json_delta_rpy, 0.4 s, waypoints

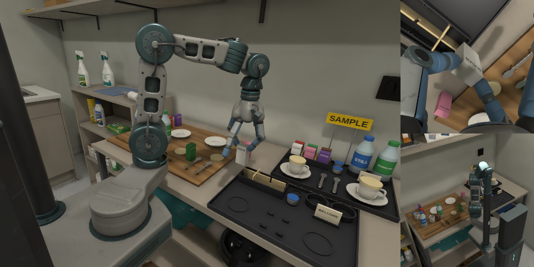R 453 -153 1013, 0 1 -100, 10 99 1, 33, tips 0 -26 158, 107 0 151, 0 27 158, -107 0 151. Base. Camera -156 -414 1319, 74 55 -39, 60 -80 3

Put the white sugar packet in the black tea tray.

{"arm": {"position": {"x": 3.1, "y": -27.4, "z": -19.4}, "rotation": {"roll": -0.3, "pitch": -0.1, "yaw": 5.9}, "grip": 0.12, "thumb": {"thumb_x": 0.0, "thumb_y": 4.7, "thumb_z": -1.8}, "index": {"index_x": -0.1, "index_y": 0.0, "index_z": 0.1}, "middle": {"middle_x": 0.0, "middle_y": -8.2, "middle_z": -2.7}, "ring": {"ring_x": 0.4, "ring_y": 0.0, "ring_z": 0.2}}}
